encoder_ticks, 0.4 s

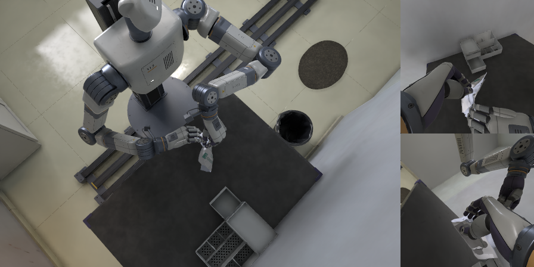R joints -10 27 -6 136 -103 53 118, 391 -68 837, 49 53 -69, 7 77 63, 27, tips 15 26 125, 21 68 125, 4 68 125, -13 68 122, -27 70 109. L joints 77 18 -68 121 49 -96 102, 461 -75 949, -2 -41 -91, -100 -4 4, 0, tips 14 -40 125, 16 -53 126, 6 -45 63, -10 -43 56, -22 -42 51. Torso joints 572. Base. Camera 620 -260 2080, -18 17 -97, 69 72 0
1939,2351,1982,3598,881,2656,3393,27,15,26,125,21,68,125,4,68,125,-13,68,122,-27,70,109,2927,2249,1275,3421,2605,959,3205,0,14,-40,125,16,-53,126,6,-45,63,-10,-43,56,-22,-42,51,572,0,0,2048

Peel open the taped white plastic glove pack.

1949,2348,1977,3591,878,2656,3395,15,15,34,124,21,63,125,4,63,125,-13,63,122,-27,65,109,2927,2249,1275,3421,2605,959,3205,0,17,-62,117,21,-31,117,6,-45,63,-10,-43,55,-21,-41,52,572,0,0,2048
